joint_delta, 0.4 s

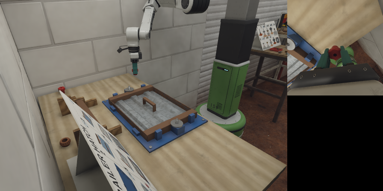R joints 101 96 -129 141 61 -61 -106, 555 -242 90, 0 0 -100, -48 -88 0, 35. Torso joints 521. Base. Camera 1095 696 493, -47 -74 -48, -83 55 -4

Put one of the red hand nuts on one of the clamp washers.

R389524574529568467512465 B500500500
